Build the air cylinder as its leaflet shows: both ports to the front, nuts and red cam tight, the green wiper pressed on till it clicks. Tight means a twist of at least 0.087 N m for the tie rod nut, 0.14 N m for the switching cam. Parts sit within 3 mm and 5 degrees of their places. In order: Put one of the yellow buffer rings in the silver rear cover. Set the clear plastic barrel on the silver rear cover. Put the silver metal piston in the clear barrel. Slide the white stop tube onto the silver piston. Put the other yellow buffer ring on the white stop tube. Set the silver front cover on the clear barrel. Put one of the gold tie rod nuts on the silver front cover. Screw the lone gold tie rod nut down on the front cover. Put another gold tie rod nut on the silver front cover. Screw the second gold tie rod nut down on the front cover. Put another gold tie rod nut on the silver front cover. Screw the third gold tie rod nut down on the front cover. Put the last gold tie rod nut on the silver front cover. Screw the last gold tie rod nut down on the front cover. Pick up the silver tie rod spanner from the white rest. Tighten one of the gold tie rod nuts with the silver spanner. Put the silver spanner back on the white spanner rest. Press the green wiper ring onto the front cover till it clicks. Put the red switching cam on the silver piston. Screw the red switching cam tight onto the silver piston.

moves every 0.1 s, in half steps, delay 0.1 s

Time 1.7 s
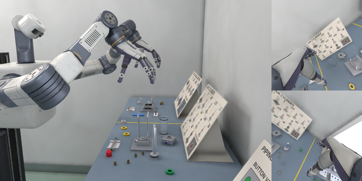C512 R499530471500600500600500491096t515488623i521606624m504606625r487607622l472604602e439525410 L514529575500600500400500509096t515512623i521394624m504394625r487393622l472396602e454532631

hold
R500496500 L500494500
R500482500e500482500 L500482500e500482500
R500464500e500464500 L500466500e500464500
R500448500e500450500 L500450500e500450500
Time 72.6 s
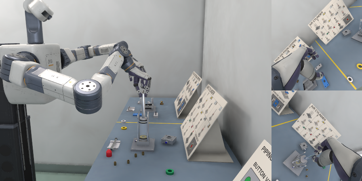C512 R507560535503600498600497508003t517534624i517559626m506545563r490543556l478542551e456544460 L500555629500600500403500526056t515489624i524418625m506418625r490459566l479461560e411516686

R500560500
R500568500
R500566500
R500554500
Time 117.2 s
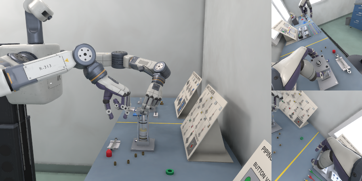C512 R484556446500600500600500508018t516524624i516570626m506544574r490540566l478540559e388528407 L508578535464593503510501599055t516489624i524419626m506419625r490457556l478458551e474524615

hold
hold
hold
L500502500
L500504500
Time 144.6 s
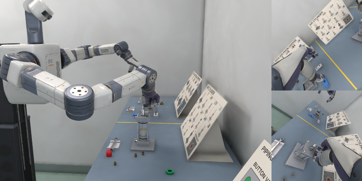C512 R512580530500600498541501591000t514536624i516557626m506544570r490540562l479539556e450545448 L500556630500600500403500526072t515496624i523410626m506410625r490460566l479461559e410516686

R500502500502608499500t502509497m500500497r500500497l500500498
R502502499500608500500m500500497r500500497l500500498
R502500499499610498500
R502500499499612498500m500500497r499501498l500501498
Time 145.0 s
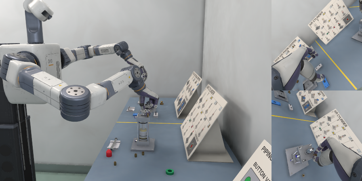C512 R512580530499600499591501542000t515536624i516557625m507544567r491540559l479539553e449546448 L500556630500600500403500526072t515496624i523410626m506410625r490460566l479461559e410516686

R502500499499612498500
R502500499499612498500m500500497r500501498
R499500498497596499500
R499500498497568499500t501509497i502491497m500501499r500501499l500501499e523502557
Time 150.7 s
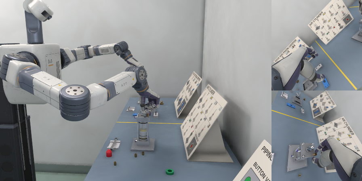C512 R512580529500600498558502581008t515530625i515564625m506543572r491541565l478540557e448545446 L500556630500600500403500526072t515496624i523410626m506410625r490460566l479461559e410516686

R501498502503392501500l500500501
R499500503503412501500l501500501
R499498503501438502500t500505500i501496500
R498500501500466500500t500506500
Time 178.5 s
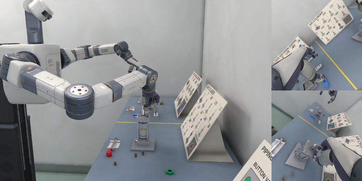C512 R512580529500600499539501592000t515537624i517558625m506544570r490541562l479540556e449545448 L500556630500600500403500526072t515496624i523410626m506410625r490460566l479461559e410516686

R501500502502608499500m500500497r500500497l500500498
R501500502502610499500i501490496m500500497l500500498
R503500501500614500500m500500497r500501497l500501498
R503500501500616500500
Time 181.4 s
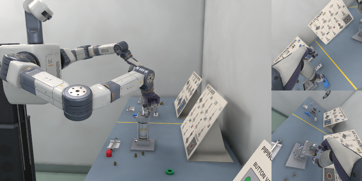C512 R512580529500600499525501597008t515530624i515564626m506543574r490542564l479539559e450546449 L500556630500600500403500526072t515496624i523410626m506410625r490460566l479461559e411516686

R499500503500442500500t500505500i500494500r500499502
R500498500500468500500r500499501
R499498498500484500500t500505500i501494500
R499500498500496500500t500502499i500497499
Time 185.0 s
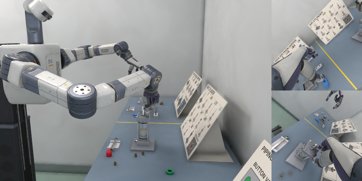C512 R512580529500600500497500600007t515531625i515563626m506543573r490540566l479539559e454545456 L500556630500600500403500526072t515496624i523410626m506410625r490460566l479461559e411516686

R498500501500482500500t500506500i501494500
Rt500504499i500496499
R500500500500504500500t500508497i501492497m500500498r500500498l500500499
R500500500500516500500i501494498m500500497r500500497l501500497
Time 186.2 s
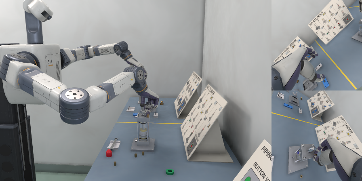C512 R511580530499600500575501566000t515537624i516557625m506544567r490541560l479541554e448548447 L500556630500600500403500526072t515496624i523410626m506410625r490460566l479461559e410516686

R505500497499616498500t502509497i501490497l500500498
R503500498499616498500t502510496i501489496m500501498r500501498
R502500496499614498500t502508497i501492497l500501499e535504578
R501500494499594498500t502505498i501495498r500501499
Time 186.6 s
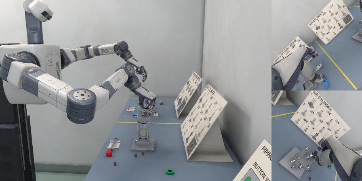C512 R512580531500600500599500488000t515538624i516556625m506545563r490542557l478541552e453551459 L500556630500600500403500526072t515496624i523410626m506410625r490460566l479461559e411516686

R500500493497568499500t501506498i501494498
R499500491498538501500t501507498
Rt502509498i501492498
Rt503510497i501491497
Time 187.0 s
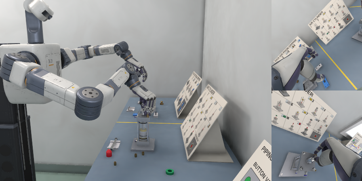C512 R512580530501600500591500458000t515537624i517556625m506545563r490543556l478542551e456551466 L500556630500600500403500526072t515496624i523410626m506410625r490460566l479461559e410516686

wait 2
Rt502507498i500495498
Rt500502500i500499500
Rt500498500i500502500
Rt500496500i500503500
Rt499495499i499505499m500500501r500500501l500500501
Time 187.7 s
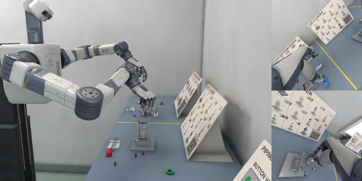C512 R512580529500600500590500457002t515535624i517558626m506545563r490543556l478542551e456551466 L500556630500600500404500526072t515496624i523410626m506410625r490460566l479461559e411516686

R498500501500500500500t499494500i498506500m500498504r500499502l500498503
R499500503t500496500m500497505r500498506l501497505
Rm500500505r500499504l500499504
Rm500500504l500500503
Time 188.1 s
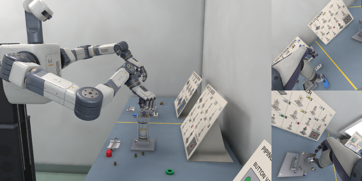C512 R512580529500600500590500457009t515529624i516564625m506543568r490541561l479540555e456551466 L500556630500600500403500526072t515496624i523410626m506410625r490460566l479461559e410516686

R500498500500496500500r500500502l500500502
R500492500500492500500m500500502
R500484500500486500500m500500502r500500502l500500502
R500474500500478500500t500498500i499502500m500500502r500500502
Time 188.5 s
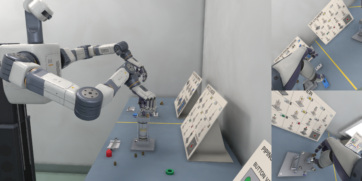C512 R512580529500600500591500459010t515529624i515565625m507543571r490541563l478540558e456551466 L500556630500600500403500526072t515496624i523410626m506410625r490460566l479461559e410516686

R500466500500472500500m500500502r500500502l501500501
R500462500500468500500i500501500m500500502
R500460500500468500500r500499501l501499500e500474474
R500464500500470500500
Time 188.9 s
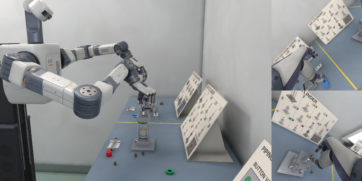C512 R512574529500600499597499475012t515527624i515566625m507543573r490541565l479540559e455548462 L500556630500600500403500526072t515496624i523410626m506410625r490460566l479461559e410516686

R502472499501478502500
R500484500501486502500
R500492500
hold
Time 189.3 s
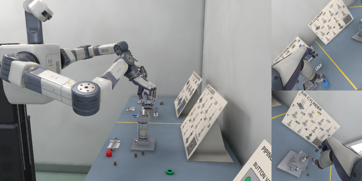C512 R512568529500600500600500490012t515527624i515566626m507543574r490540566l479539559e455544459 L500556630500600500403500526072t515496624i523410626m506410625r490460566l479461559e410516686

hold
hold
R498510494t501499500i500501500
R493522486500502500500
R484542472500506500500t500499500
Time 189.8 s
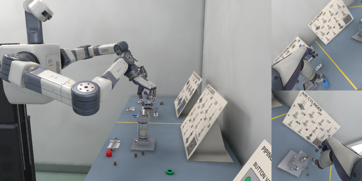C512 R512569529500600500600500491013t515527624i515567626m507543574r490540566l479539559e454545457 L500556630500600500403500526072t515496624i523410626m506410625r490460566l479461559e411516686

R476560461500510500500
R469578449500512500500
R465586444500512500500e452542450
R463590441500512500500e447538446
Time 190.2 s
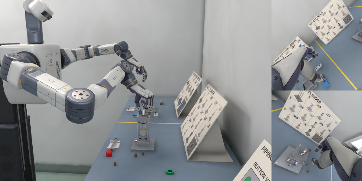C512 R507581521500600500599500485014t515526624i515567626m507543574r490540566l479539559e447553450 L500556630500600500403500526072t515496624i523410626m506410625r490460566l479461559e410516686

R466592441500512500500e446536452
R467590443500512500500e445534453
R469586449500510500500e449530462
R476576461500508500500
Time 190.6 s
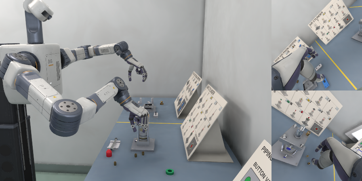C512 R501596511500600500598500478014t515526624i515567626m507543574r490540566l479539559e440558443 L500556630500600500403500526072t515496624i523410626m506410625r490460566l479461559e410516686

R483564475500506500500
R493544486
R497526495
R500512500
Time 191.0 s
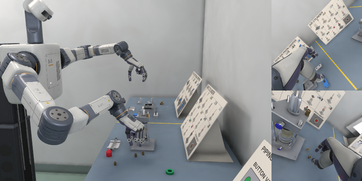C512 R498609505500600500596500474014t515526624i515567626m507543574r490540566l479539559e433563439 L500556630500600500403500526072t515496624i523410626m506410625r490460566l479461559e410516686

hold
hold
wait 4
R500502500500504500500
R500504500500508500500
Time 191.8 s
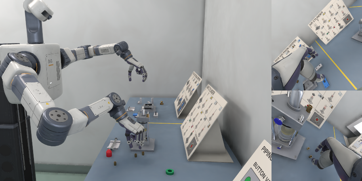C512 R498610505500600500596500473014t515526624i515567626m507543574r490540566l479539559e433563439 L500556630500600500403500526072t515496624i523410626m506410625r490460566l479461559e410516686

R500510500500516500500
R500514500500524500500
R500520500500530500500
R500522500500532500500
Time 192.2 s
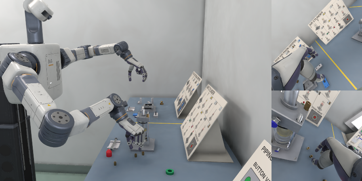C512 R498613505500600500592500460014t515526624i515567626m507543574r490540566l479539559e433566442 L500556630500600500403500526072t515496624i523410626m506410625r490460566l479461559e411516686

R499524498500528500500e507516522
R499524498500520500500
R500522500500510500500
R500522500
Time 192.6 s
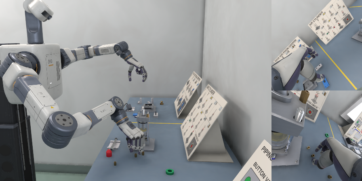C512 R497617505500600500585500447014t515526624i515567626m507543574r490540566l479539559e434569446 L500556630500600500403500526072t515496624i523410626m506410625r490460566l479461559e411516686

R500516500
R500512500
hold
hold
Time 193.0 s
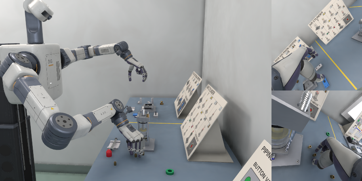C512 R498620505500600500585500447014t515526624i515567626m507543574r490540566l479539559e434570446 L500556630500600500403500526072t515496624i523410626m506410625r490460566l479461559e411516686

R500500500
Rt500504500i500495500
hold
Ri500494500
Rt500503500i500494500
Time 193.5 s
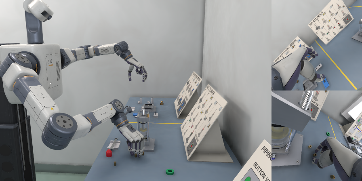C512 R498620505500600500585500447008t515530624i515562626m507543574r490540566l479539559e434570446 L500556630500600500403500526072t515496624i523410626m506410625r490460566l479461559e411516686

Rt500503500i501494500
Rt500503501i501494500
Rt500503501i501494500
Rt500504500i501494499
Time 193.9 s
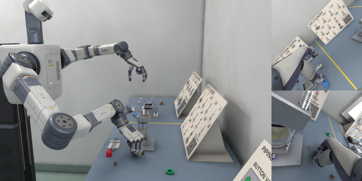C512 R498620505500600500585500447002t515533625i516556626m507543574r490540566l479539559e434570446 L500556630500600500403500526072t515496624i523410626m506410625r490460566l479461559e411516686

Rt500503499i500496499
R500498500t501508497i501493497m500500499r500500499l500500499
R500496500t501512496i502489496m500500497r500500497l500500497
R500490500t501513496i502488495
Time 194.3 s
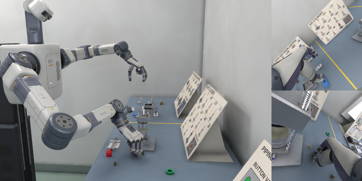C512 R498619505500600500585500447000t515534624i516554626m507543573r490540565l479539559e434570446 L500556630500600500403500526072t515496624i523410626m506410625r490460566l479461559e411516686

R500482500m500500497r500500497l501501497
R500472500m500500497r500500497
R500468500i502489496m500500497r500500497l501501498
R502470499m500500497r500500497l500500498
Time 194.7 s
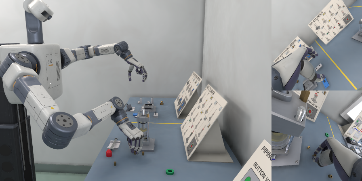C512 R497616505500600500585500447000t515534624i516554625m507543569r490540561l479540555e434569446 L500556630500600500403500526072t515496624i523410626m506410625r490460566l479461559e411516686

R500480500
R500490500m500500497r500501497l500500498
hold
Rt502512497m500500497l500501498
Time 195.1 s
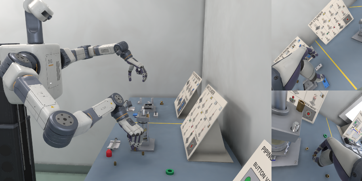C512 R498612505500600500585500447000t515534624i516554626m507543565r490541557l479540552e435568446 L500556630500600500403500526072t515496624i523410626m506410625r490460566l479461559e411516686

R500500500
Rm500501498r499501499l500501499
hold
hold
R501492504500496500500m500501500r500502499l500501500
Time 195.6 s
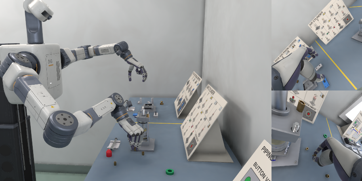C512 R498612505500600500585500447000t515535625i516554626m507544563r490542556l478541551e435568446 L500556630500600500403500526072t515496624i523410626m506410625r490460566l479461559e411516686

R502482511500492500500
R504462524500482500500e517478501
R506444534500474500500
R507428543499468498500
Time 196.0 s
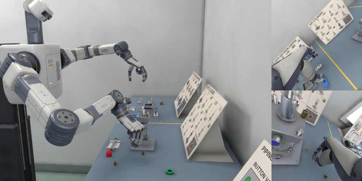C512 R498606509500600500590500456000t515535625i516554626m507545563r490543556l478542551e438564446 L500556630500600500403500526072t515496624i523410626m506410625r490460566l479461559e411516686

R508422548499464498500
R507418550499462498500
R507418550500460500500
R507418550500460500500e533454510
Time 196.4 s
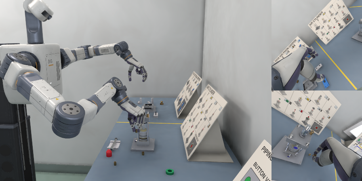C512 R500591518501600499598499479000t515535625i516554626m507545563r490543556l478542551e443558448 L500556630500600500403500526072t515496624i523410626m506410625r490460566l479461559e411516686

R509420549500462500500t503511496
R509424549501464497500
R505436544502466499500
R505460533500474500500
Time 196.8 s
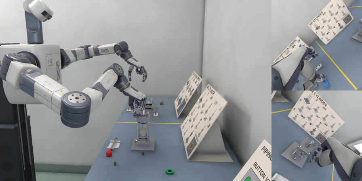C512 R501578527502600499600498501000t516534624i516554626m507545563r490543556l478542551e448552450 L500556630500600500403500526072t515496624i523410626m506410625r490460566l479461559e411516686

R504486521500482500500
R503506512
R501512504502496499500
R500510500
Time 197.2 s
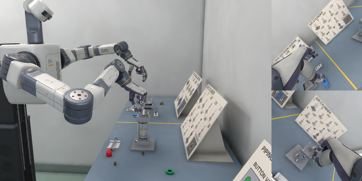C512 R502576531502600500599498512000t516534624i516554626m507545563r490543556l478542551e450550452 L500556630500600500403500526072t515496624i523410626m506410625r490460566l479461559e411516686

hold
hold
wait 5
R498502501
R498504501498500501500
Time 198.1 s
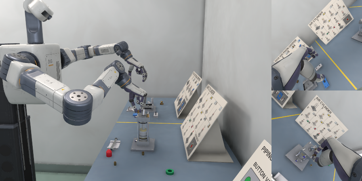C512 R502576531502600500599498512000t516534624i516554626m507545563r490543556l478542551e449550451 L500556630500600500403500526072t515496624i523410626m506410625r490460566l479461559e411516686

R498508501
R500510500
R500512500
R500508500
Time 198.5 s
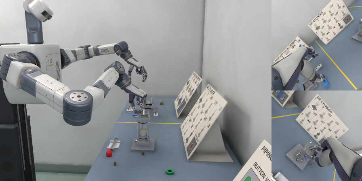C512 R501578531502600499599498512000t516534624i516554626m507545563r490543556l478542551e449551451 L500556630500600500403500526072t515496624i523410626m506410625r490460566l479461559e411516686

R500506500
hold
hold
hold
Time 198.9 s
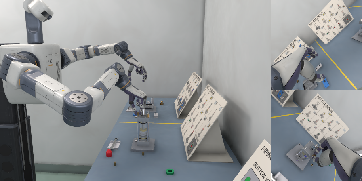C512 R501579531502600499599498512000t516534624i516554626m507545563r490543556l478542551e449552451 L500556630500600500403500526072t515496624i523410626m506410625r490460566l479461559e411516686

R500502500
R500504500
R500508500
R500508500
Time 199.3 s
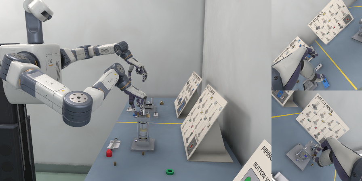C512 R501579531502600499599498512000t516534624i516554626m507545563r490543556l478542551e449552451 L500556630500600500403500526072t515496624i523410626m506410625r490460566l479461559e411516686

hold
hold
R498502501501500502500
R497500502501502504500
R498500504501514504500
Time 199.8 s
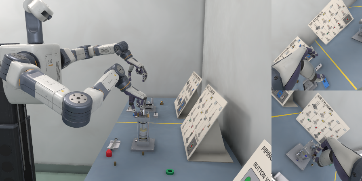C512 R501580531502600500599498512000t515535624i516554626m507545563r490543556l478542551e449552451 L500556630500600500403500526072t515496624i523410626m506410625r490460566l479461559e411516686

R498500504499530503500
R498502504501562502500e523508552
R498502504500590500500e534504576
R498500504500606500500e544478584
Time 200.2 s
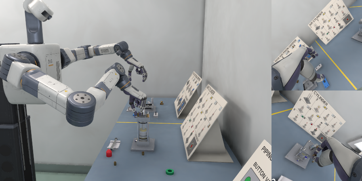C512 R501580531500600500599501485000t515535624i516555626m507545563r490543556l478542551e451553456 L500556630500600500403500526072t515496624i523410626m506410625r490460566l479461559e411516686

R497500507498604501500e554420570
R499502506498604501500e558362562
R499500503497610499500e551342569
R500500500497616499500t504508498e536362584
